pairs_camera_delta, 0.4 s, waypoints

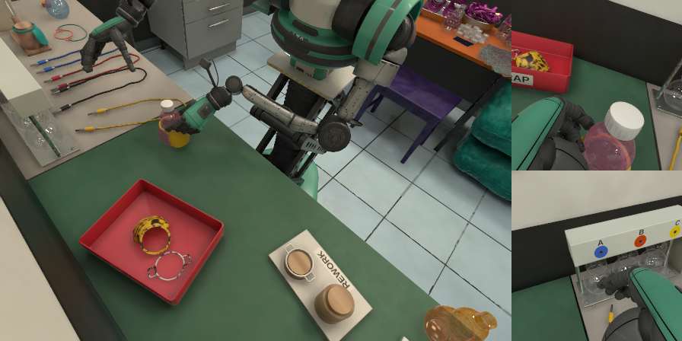R -406 -286 766, 1 97 23, -98 5 -17, 96, tips 15 -12 123, 21 106 124, 4 107 125, -12 107 122, -28 105 102. L -258 -153 862, -82 16 55, 26 -75 60, 35, tips 15 -12 125, 16 -80 126, 6 -44 73, -10 -40 65, -21 -39 59. Base. Camera 711, 10 -60 -80

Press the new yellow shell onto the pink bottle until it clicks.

R: thumb thumb_x=-1 thumb_y=-1 thumb_z=+0 index index_x=+0 index_y=+0 index_z=+0 ring ring_x=+0 ring_y=+1 ring_z=+0 little little_x=+0 little_y=+0 little_z=+0 | L: position x=+0 y=+7 z=+10 rotation rx=+0.0 ry=+0.1 rz=-0.1 grip=-1 thumb thumb_x=+0 thumb_y=-1 thumb_z=+0 index index_x=-1 index_y=-1 index_z=+0 middle middle_x=+0 middle_y=+0 middle_z=+1 little little_x=+0 little_y=+0 little_z=+1 | base forward=+0 left=+0 turn_left=+0.0
